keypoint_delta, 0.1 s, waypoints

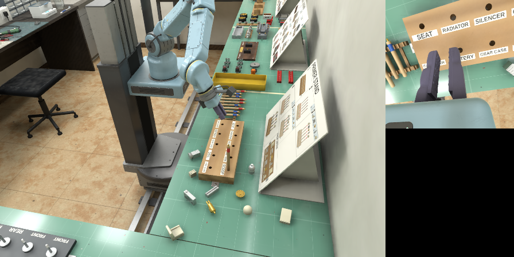R 62 632 882, 46 87 -14, -29 0 -96, 14. Base. Camera 743, -4 61 79, 100 7 0

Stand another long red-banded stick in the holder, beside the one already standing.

R571496557416528526420528526
